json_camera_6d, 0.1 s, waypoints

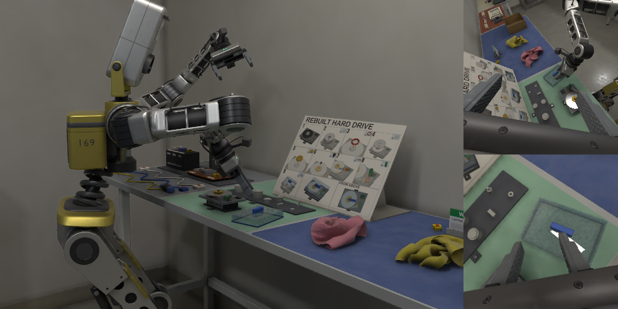R 54 111 1668, 56 82 12, -4 17 -98, 52. L 12 -303 1898, 30 65 -70, -92 40 -2, 110. Base. Camera 1259, 0 -99 -16
{"right": {"position": [0.054, 0.111, 1.668], "rotation": [0.827, -0.547, -0.128, -0.037, 0.174, -0.984], "gripper": 0.052}, "left": {"position": [0.012, -0.303, 1.898], "rotation": [-0.266, -0.649, -0.713, -0.917, 0.398, -0.020], "gripper": 0.110}, "base": [0.000, 0.000, 0.000]}

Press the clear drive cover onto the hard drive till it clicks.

{"right": {"position": [0.059, 0.113, 1.662], "rotation": [0.820, -0.539, -0.194, -0.119, 0.170, -0.978], "gripper": 0.052}, "left": {"position": [0.011, -0.303, 1.897], "rotation": [-0.267, -0.649, -0.713, -0.917, 0.399, -0.020], "gripper": 0.110}, "base": [0.000, 0.000, -0.001]}
